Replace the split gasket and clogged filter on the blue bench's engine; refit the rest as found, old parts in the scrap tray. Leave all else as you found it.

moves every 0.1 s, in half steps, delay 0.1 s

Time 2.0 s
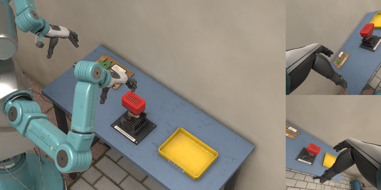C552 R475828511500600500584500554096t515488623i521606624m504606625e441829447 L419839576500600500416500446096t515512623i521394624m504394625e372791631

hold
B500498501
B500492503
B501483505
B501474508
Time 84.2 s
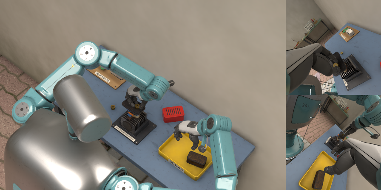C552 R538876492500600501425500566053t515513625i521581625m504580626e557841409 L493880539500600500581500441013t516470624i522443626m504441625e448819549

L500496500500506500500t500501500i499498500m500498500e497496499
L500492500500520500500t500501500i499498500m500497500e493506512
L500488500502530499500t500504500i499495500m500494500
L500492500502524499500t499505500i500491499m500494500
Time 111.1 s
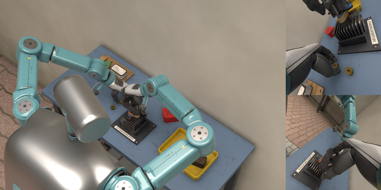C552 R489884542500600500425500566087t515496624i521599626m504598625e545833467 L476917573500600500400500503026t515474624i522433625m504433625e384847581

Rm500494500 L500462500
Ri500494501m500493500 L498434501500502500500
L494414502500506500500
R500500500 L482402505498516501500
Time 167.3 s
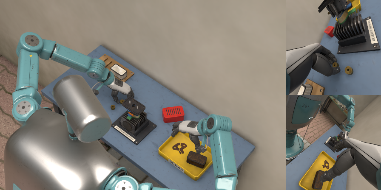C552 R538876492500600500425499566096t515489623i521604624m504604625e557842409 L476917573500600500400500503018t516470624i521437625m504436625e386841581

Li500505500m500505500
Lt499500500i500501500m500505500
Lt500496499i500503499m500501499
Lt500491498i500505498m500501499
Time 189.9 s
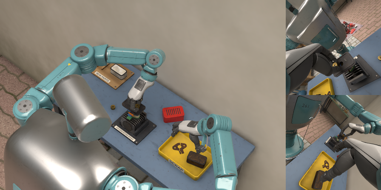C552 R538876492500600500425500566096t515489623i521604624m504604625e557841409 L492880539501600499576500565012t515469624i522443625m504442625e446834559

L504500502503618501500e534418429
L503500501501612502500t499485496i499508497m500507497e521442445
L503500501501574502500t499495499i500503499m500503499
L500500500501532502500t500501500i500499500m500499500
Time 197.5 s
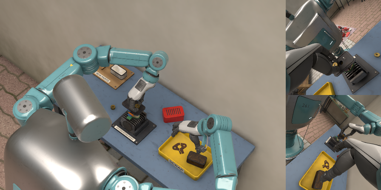C552 R538876492500600500425500566096t515489623i521604624m504604625e557841409 L492881539500600499584501555012t515469625i522442625m503442625e446834559

L499500503503618498500e530420434
L499500503503610501500t500484495i499508497m501505498e513448455
L499500503503572501500t500495499i499503499m500502499
L499500503503530501500t500501500i500499500m500499500
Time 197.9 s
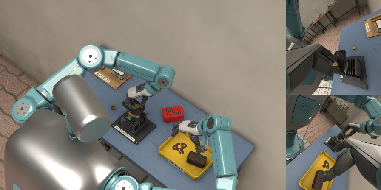C552 R538876492500600500425500566096t515489623i521604624m504604625e557842409 L492881539499600500599501486013t515470625i522442625m504442625e451823549

L498498501502504499500t500501500i500499500m500498500
L498496501502492499500t500501500i500498500m500498500e499494498
L499494503502480499500t500501500i500498500m500497500e499494498
L499490503500472500500t499505499i500494500m500493500
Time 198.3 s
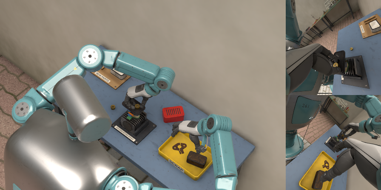C552 R538876492500600501425499566096t515489623i521604624m504604625e557841409 L492880539500600500599500490018t516472625i522439625m503440625e450822548

L499494503500480500500i500494500m500493500
L500498500t500502499i499495500
Lt500499500m501498500e498494497
hold
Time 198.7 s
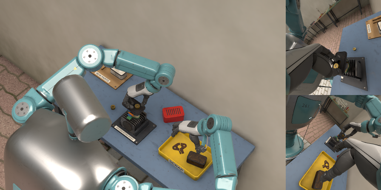C552 R538876492500600500425499566096t515489623i521604624m504604625e557841409 L492879539500600500600500499027t515475624i521433625m503433625e450822548

hold
hold
L500496500500450500500
L497492499500402500500e479530541
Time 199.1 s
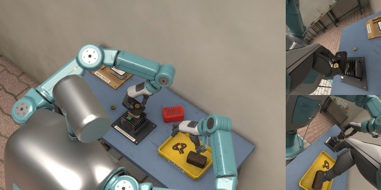C552 R538876492500600501425499566096t515489623i521604624m504604625e557841409 L492879539500600500599500512026t515474625i521433625m504433625e450822549

L498494501500382500500e465528555
L497498499500380500500
L498500497500380500500e428522573
L498500497500380500500e411534579
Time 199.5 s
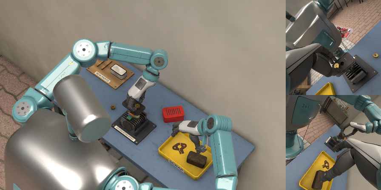C552 R538875492500600501425499566096t515489623i521604624m504604625e557841409 L492878539500600501555499584026t515474625i521433625m504433625e439827562

L500500500499380498500e402530573
L502500499499380498500
L501498497499380498500
Re500498500 L501498497499380498500e401458521
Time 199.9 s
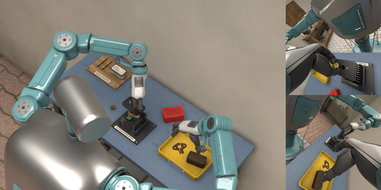C552 R538876492500600501425499566096t515489623i521604624m504604625e557842409 L492878539499600501470499596026t515474625i521433625m504433625e419829575

L501500497499386498500
L502500499499392498500e438418479
L502500499499402498500
L501500497499412498500e486384430
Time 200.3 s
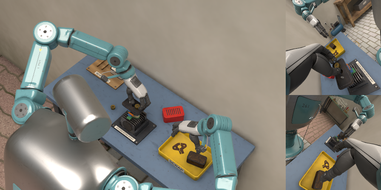C552 R538876492500600500425499566096t515489623i521604624m504604625e557841409 L492878539499600500415499553026t515474625i521433625m504433625e407818574

L502500496500416500500
L502498499500428500500
L500498500500442500500
L499500503500450500500
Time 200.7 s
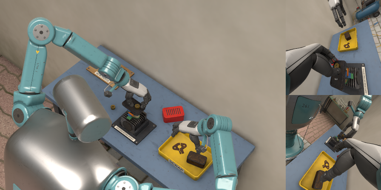C552 R538876492500600500425499566096t515489623i521604624m504604625e557841409 L492878538500600500400500496026t515474625i521433625m504433625e410789548

L501500502500452500500e533456405
L502500499500452500500e519482453
L501500502499432498500e519498482
L503500505499406498500e532510498
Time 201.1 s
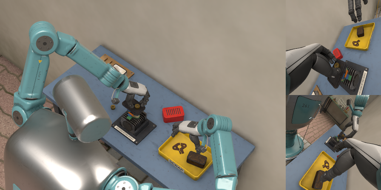C552 R538876492500600500425500566096t515489623i521604624m504604625e557841409 L492878538499600500410499457026t515474625i521433625m504433625e415783535

L504498502501388497500e552526513
L503500501500382500500e568542526
L501500502500380500500e581560534
L499500503500380500500e586576541
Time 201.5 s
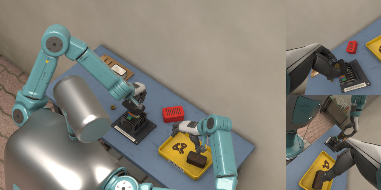C552 R538876492500600500425500566096t515489623i521604624m504604625e557841409 L493878539501600500471500404026t515474625i521433625m504433625e428791539

L497502502500380500500e585592544
L497506502500380500500t500498500m500501500e581608544
L497510502499392503500t500493500i500505500m500505500e565604536
L497512502499414503500e546592529
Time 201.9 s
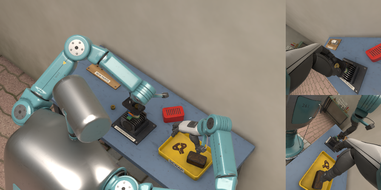C552 R538876492500600500425500566096t515489623i521604624m504604625e557841409 L493878539501600500545500411025t515473625i521433625m504433625e441806546

L497512502500428500500t500494500i500505500m500505500
L497512502500438500500t500500499i500505500m500505500e519500478
L499510503501462502500i500505500m500505500e509478470
L499504503500490500500i500505500m500505500e503492491
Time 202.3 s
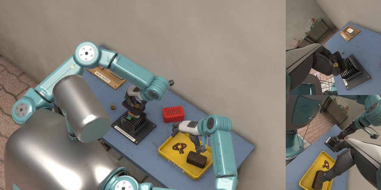C552 R538876492500600500425499566096t515489623i521604624m504604625e557841409 L492880539500600500583500445016t514471625i521440626m504440626e449816546

L499502503500510500500t501495499i500502499m500501499e498510511
L501502502500526500500t502486497i499506497m500503498e495518521
L503502501500562500500t503478494i499510496m500504498
L503502501499598498500t502477492i499513495m500506497e464456507
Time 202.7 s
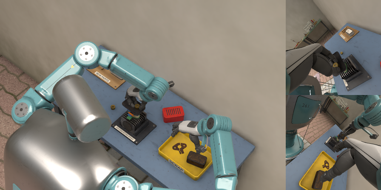C552 R538876492500600500425499566096t515489623i521604624m504604625e557841409 L493881539500600500569500428013t515470624i521441625m504441625e447818550

L500500500500616500500t502479493e447434504
L500500500500620500500t501480493
L500502500500620500500t500480493
L500500500500620500500
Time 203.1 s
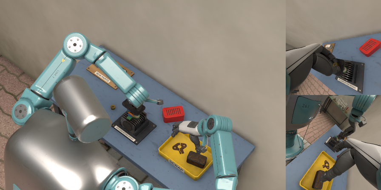C552 R538876492500600501425499566096t515489623i521604624m504604625e557841409 L493881539500600500490500400012t516469624i521441625m504442625e435809555

L500500500500618500500
L499502498500620500500
L497502499500620500500e401536567
L497502499500618500500
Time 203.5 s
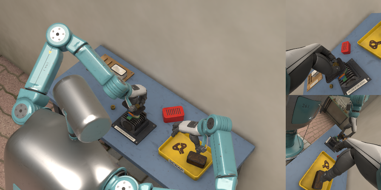C552 R538876492500600501425499566096t515489623i521604624m504604625e557841409 L493881538500600500418500443012t517468624i521441625m504442625e417814569

L497500499500608500500t498480493
L497500499498596501500
L497502499498590501500
L498502501497586499500
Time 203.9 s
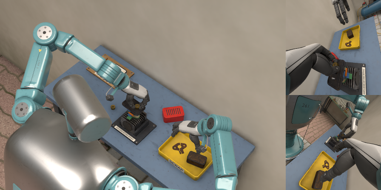C552 R538876492500600501425499566096t515489623i521604624m504604625e557841409 L492881538499600501401499513012t515468624i521441625m504441625e406824577

L498500501499586498500e503576522
L498500501500592500500e530604519
L498502504498602501500t499484495i500512496
L498502504498612501500t499481494i499514495m501508497
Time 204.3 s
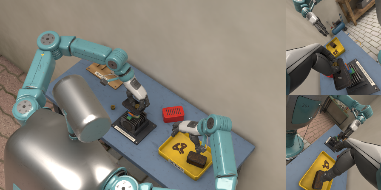C552 R538876492500600500425500566096t515489623i521604624m504604625e557841409 L492881538499600500430500572012t515468624i521441625m504441625e411842580

L497502502500618500500
L497502502502620499500e597512465
L498502504502620499500e599494454
L499502503502620499500
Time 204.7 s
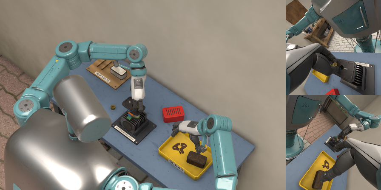C552 R538876492500600500425500566096t515489623i521604624m504604625e557841409 L492881539500600499509501600012t514468624i520441625m504441625e430846573

L499502503503620501500e588462438
L499502503503620501500e573432433
L499502503503620501500e562414427
L501502504503610501500e545416428
